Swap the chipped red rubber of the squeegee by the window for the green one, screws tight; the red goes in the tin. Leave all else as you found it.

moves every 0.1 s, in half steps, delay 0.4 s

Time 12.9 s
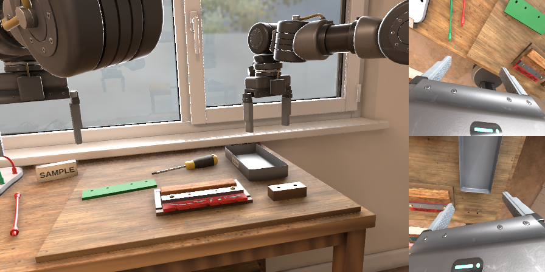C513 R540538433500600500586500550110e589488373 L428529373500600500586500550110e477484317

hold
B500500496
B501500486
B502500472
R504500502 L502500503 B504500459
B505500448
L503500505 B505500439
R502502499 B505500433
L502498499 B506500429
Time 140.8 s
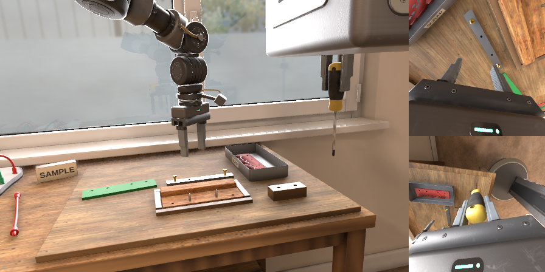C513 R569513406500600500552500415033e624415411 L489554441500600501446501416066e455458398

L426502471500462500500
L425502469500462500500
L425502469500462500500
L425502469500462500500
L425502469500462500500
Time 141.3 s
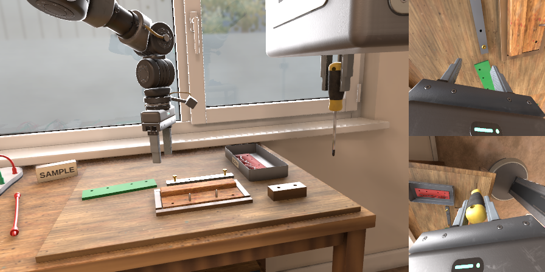C513 R569513406500600500552500415033e624415411 L471555434500600500475500403066e439459388

L428502470500462500500
L440502474500468500500e472494467
L452500481500476500500
L471500489500484500500
L483500494500490500500
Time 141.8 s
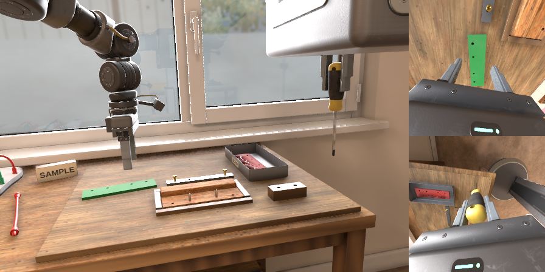C513 R569513406500600500552500415033e624415411 L449556426500600500514500401066e426460375

L492500498
L496500498498498501500
hold
hold
hold
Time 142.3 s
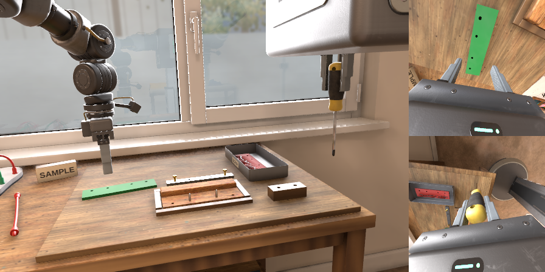C513 R569513406500600500552500415033e624415411 L438556421500600501533500406066e421459369

L512512505500500500496
L521526509
L529542511
L529548511
L520546507
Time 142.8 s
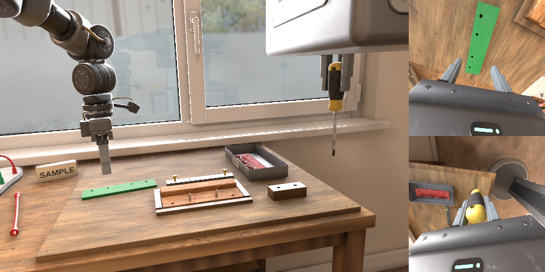C513 R570513406500600500552500415033e624415411 L437556421500600500534500406066e422460369

L508538502
L502530499
L499524498
L500512500
L500504500
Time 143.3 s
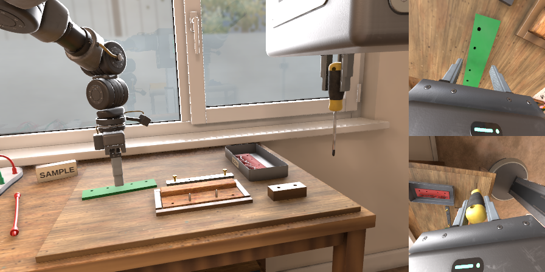C513 R570513406500600500552500415033e624415411 L444566423500600499534499406062e426466374

hold
L500500500502500499496
hold
hold
L500498500500500500496
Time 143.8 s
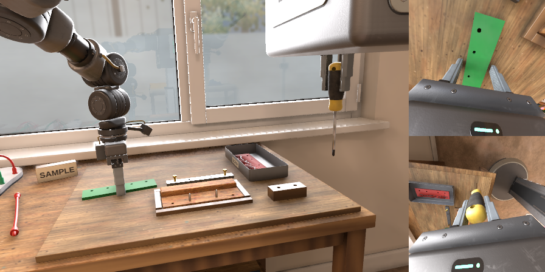C513 R569513406500600500552500415033e624415411 L444571423500600500534500406062e428469375

hold
L502500499500500500496
L502500499
L500500500500500500496
hold
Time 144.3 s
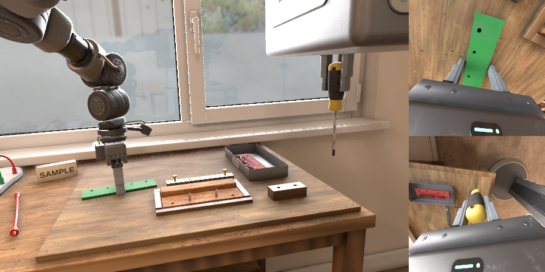C513 R569513406500600500552500415033e624415411 L443571423500600500534500406054e427469374

L500500500501500502496
hold
L500500500500500500496
hold
hold
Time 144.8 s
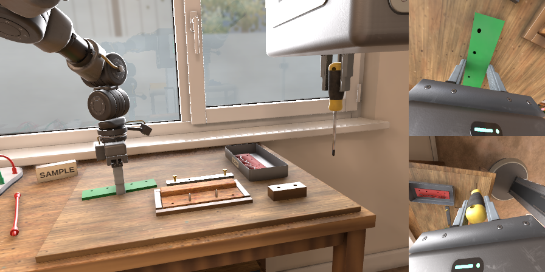C513 R569513406500600500552500415033e624415411 L444571423500600500534500406048e427469374

L502476499500500500506
L503454498
L519440496500502500500
L540444493500504500500
L567462492500506500500e508482514
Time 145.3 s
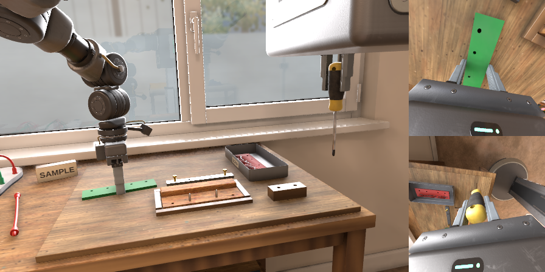C513 R570513406500600500552500415033e624415411 L444571423500600500534500406046e427469374

L587486487498508501500e523496528
L600500485497508499500e531506535
L601502487499508498500e534508536
L600500485500508500500
L597500484500508500500
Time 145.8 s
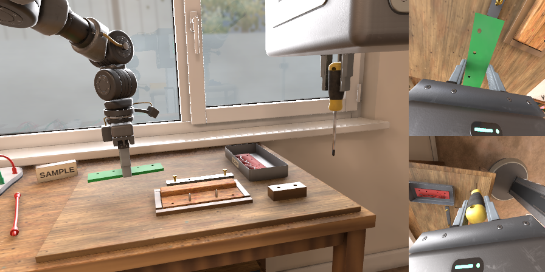C513 R569513406500600500552500415033e624415411 L451559422500600501532501405046e426463374

L595500485499506498500
L583500488500506500500
L566500490500506500500
L544500493
L525500495e517496513
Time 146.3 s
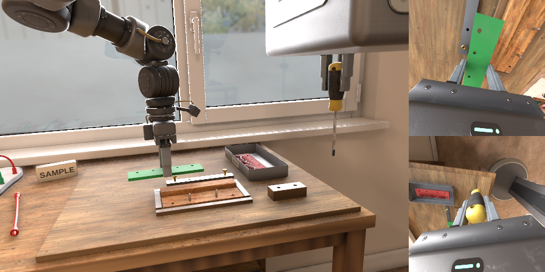C513 R569513406500600500552500415033e624415411 L477560418500600500525500403046e435465383

L514500497e510488510
Le507486508
L504498500500502500500
Le502490503
hold
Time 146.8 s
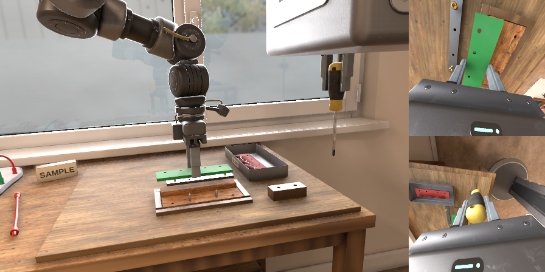C513 R570513406500600500552500415033e624415411 L492560416500600500522500402046e444467390

L500500500
hold
hold
hold
L504500479
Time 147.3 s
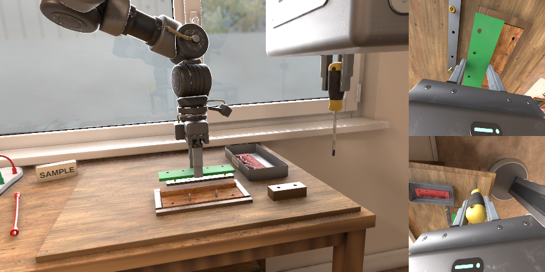C513 R570513406500600500552500415033e624415411 L493560416500600500521500402046e445464391

L510500457
L513500442
L515500437500498500500
L514502435
L512502440e498508497
L509506458e497502499
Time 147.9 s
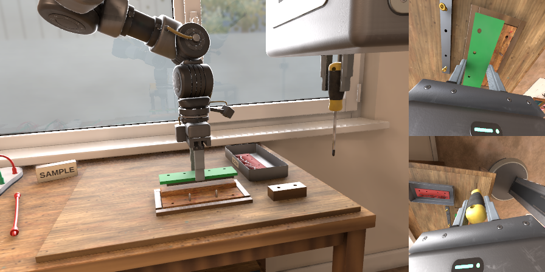C513 R570513406500600500552500415033e624415411 L494560410500600500521500402046e444465391

L507510475e500506500
L504512491
L501514497
L500514500
L500514500
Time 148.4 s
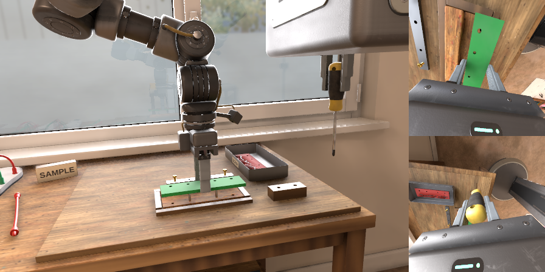C513 R570513406500600500552500415033e624415411 L497561397500600500522501402046e443467389

L500514500
L500516500
L500518500
L500516500
L499510498
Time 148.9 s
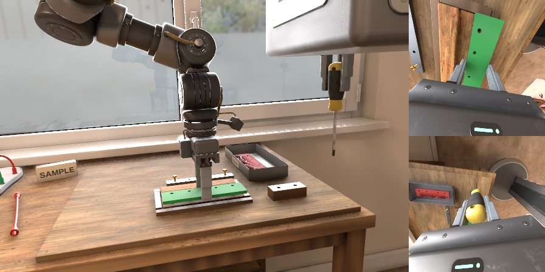C513 R569513406500600500552500415033e624415411 L497564396500600500522500402046e443470389

hold
hold
hold
L500500500500500500514
hold
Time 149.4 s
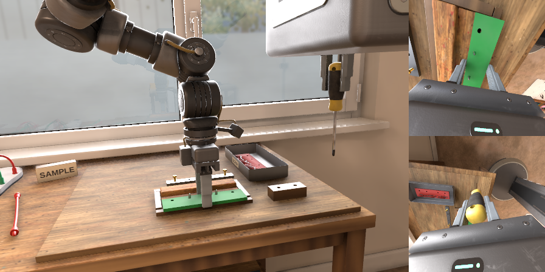C513 R569513406500600500552500415033e624415411 L497568396500600500522500402046e444473388

hold
hold
L500486500
L500460500
L497444515500500500496
L491446542
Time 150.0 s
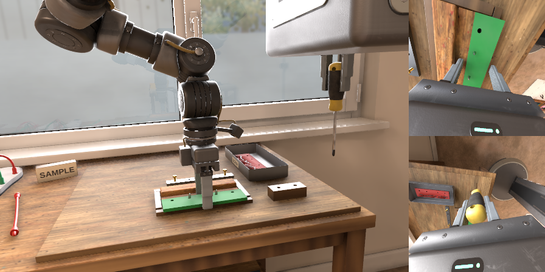C513 R569513406500600500552500415033e624415411 L497568396500600500522500402060e443473388

L482462570
L476482592500500500496e505472509
L473496603e511480512
L474500604500500500496e522486518
L478500591
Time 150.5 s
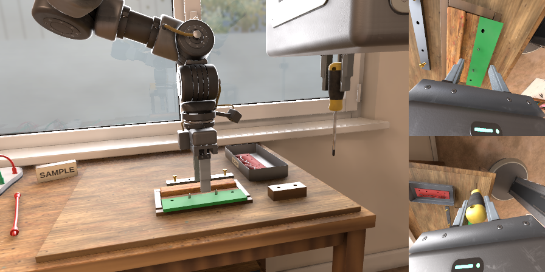C513 R570513406500600500552500415033e624415411 L497559399500600500522500402056e442466389

L482500570500502500496
L487500546
L492500527
L496498514
L498498505
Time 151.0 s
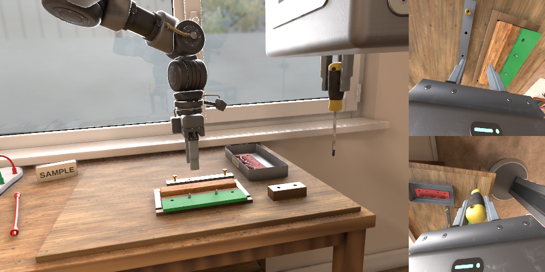C513 R569513406500600500552500415033e624415411 L490557424500600500522500402048e446462393

hold
L500500500
hold
hold
L503522501502498499494
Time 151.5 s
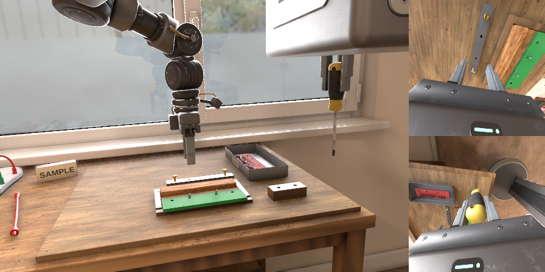C513 R569513406500600500552500415033e624415411 L488557431500600500521500402044e449461394

L508546502
L507558501
L503554501
L502542499
L502530499
L500514500
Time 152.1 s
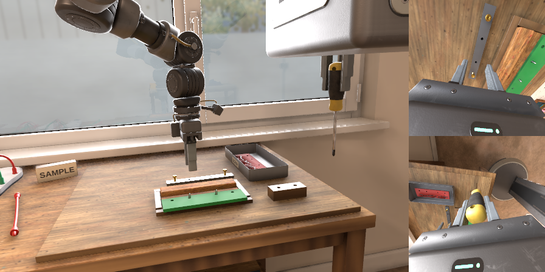C513 R570513406500600500552500415033e624415411 L489563432500600500522500402038e450464394

L500504500
L500500500
L500500500500500500462
hold
hold
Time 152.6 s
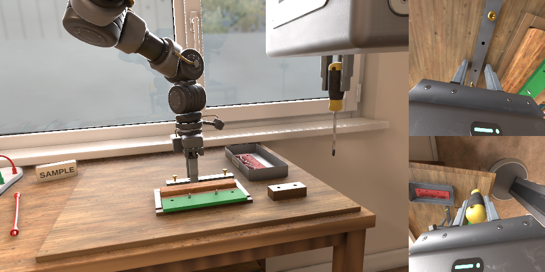C513 R570513406500600500552500415033e624415411 L490571432500600500522500402038e452471395

hold
hold
hold
hold
hold
L502488499
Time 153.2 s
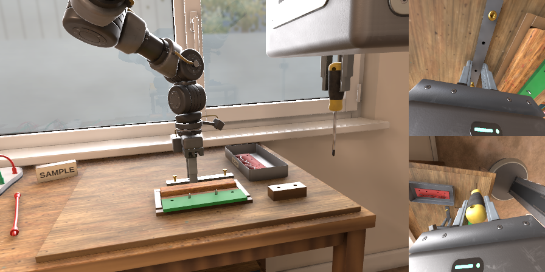C513 R570513406500600500552500415033e624415411 L489571432500600500522500402022e452471395

L502476499
L501462502
L501454497
L500444484e482460496
L499442466
L498464435
L497494410498500501500
L496510399
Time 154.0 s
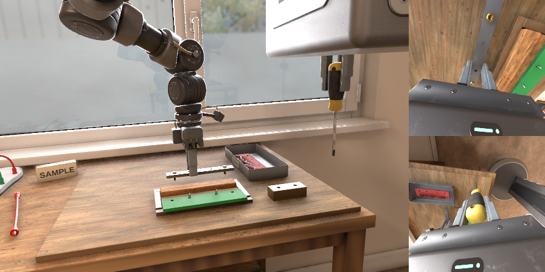C513 R570513406500600500552500415033e624415411 L490565432500600500522500402022e451467394

L498512407
L503512427e478510481
L505512449e490510490
L507510471e495506496
L505506484
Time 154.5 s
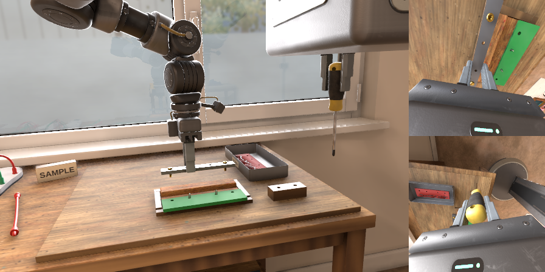C513 R569513406500600500552500415033e624415411 L489558414500600500522501402022e441463389

L502502492
hold
L500500500
hold
L502500499
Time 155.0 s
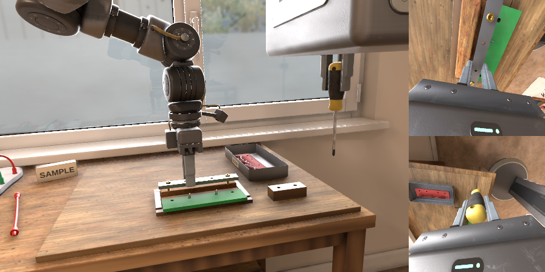C513 R570513406500600500552500415033e624415411 L490561402500600500522500402022e438466386

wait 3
L501500497
L502500495
L504500491
L505500488
L505502488
L505502488
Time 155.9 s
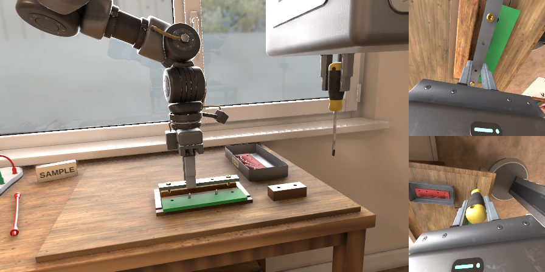C513 R569513406500600500552500415033e624415411 L490561402500600500522500402022e438466386

L506502490
L506502490500498500500
L502504492
L502508495
L502510499
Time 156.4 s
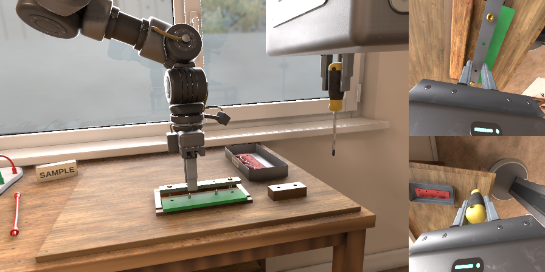C513 R570513406500600500552500415033e624415411 L491562399500600500522500402022e438467386

L500510500
L500510500
L500510500500502500500
L500510500
L500510500
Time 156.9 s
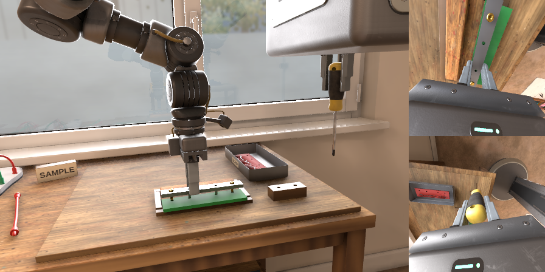C513 R569513406500600500552500415033e624415411 L492563397500600500522500403022e438468386

L497508499
hold
hold
hold
L500502500500500500516
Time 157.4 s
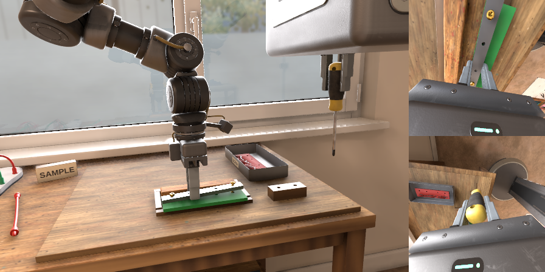C513 R570513406500600500552500415033e624415411 L492566397500600500522500402022e439470385

hold
hold
hold
L500500500
hold
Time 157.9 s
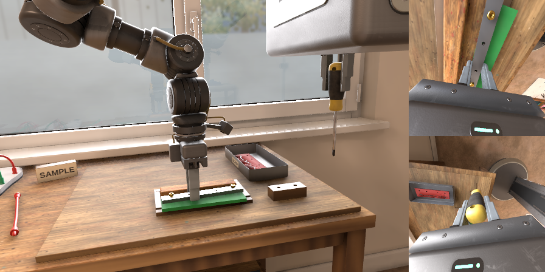C513 R570513406500600500552500415033e624415411 L492567397500600500521500402022e439471385

L500486500
L500464500
L503442510500502496518
L508432523500508491500
L512436541500516484500e482456492
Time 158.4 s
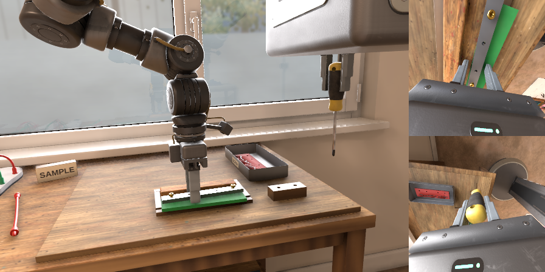C513 R569513406500600500552500415033e624415411 L492567397500600500521500402038e439471385

L515454558499522478500e483466491
R498502508 L518470568499526473500
R495508524 L519474570499528473500
R495512535 L517472571500528472500
R494512538 L519472570500526472500
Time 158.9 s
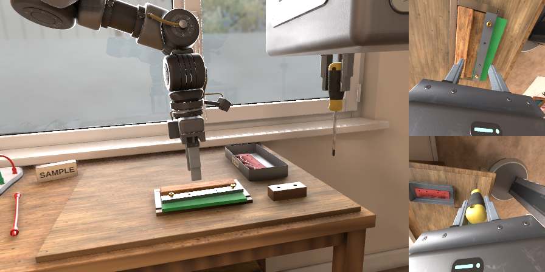C513 R570513406500600500552500415033e624415411 L493553402506600500516499401056e436462385

R495508528 L520474567500526472500
L520474567499526473500
L518474564500524475500
L514476554500520479500
L509484536501514486500
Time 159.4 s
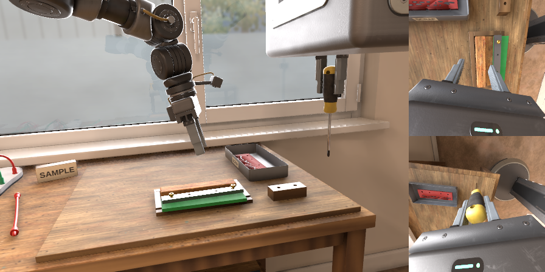C513 R568516412500600499552500415033e623417412 L498546420529596494491497400056e435459385

hold
L501498502
hold
hold
hold
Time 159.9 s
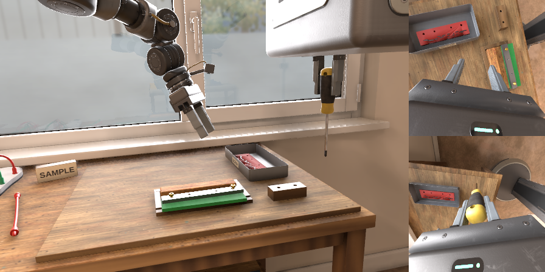C513 R568516414500600500552500415033e623418412 L502540435546588486472500404056e443457391

hold
B500500507
B500500521
R497498499 L497500499 B500500537
L495500498 B500500550
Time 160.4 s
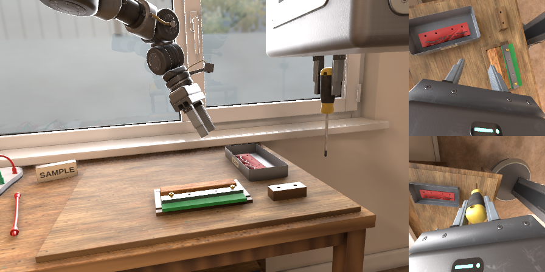C513 R568516413500600500552500415033e623418412 L502540435546588486471500404056e444457391

L494500497 B500500560
R496500498 B500500567
L499500498 B500500570
B500500571
B500500570
